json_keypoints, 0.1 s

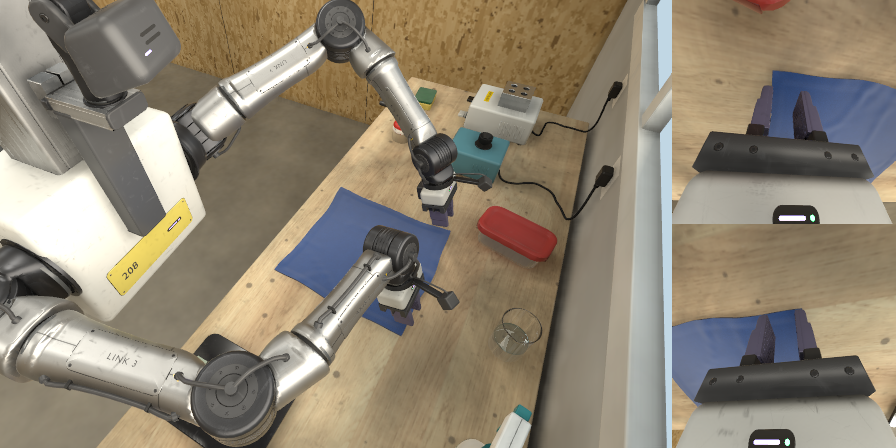R 575 115 63, 32 -3 -95, -11 -99 0, 28. L 583 396 63, 32 -4 -95, -11 -99 0, 28. Base. Camera 587 -280 743, -26 61 -75, 92 39 1
{"right": {"points": [537.0, 119.1, 177.0, 578.0, 138.9, 63.4, 573.0, 91.4, 63.4]}, "left": {"points": [544.0, 400.4, 177.0, 580.2, 371.9, 63.6, 585.3, 419.7, 63.4]}, "base": [0.0, 0.0, 0.000]}

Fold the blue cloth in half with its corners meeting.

{"right": {"points": [547.2, 117.2, 154.8, 588.2, 136.9, 41.2, 583.1, 89.4, 41.2]}, "left": {"points": [567.5, 393.6, 157.2, 603.7, 365.2, 43.8, 608.8, 413.0, 43.6]}, "base": [-0.1, -0.1, 0.000]}
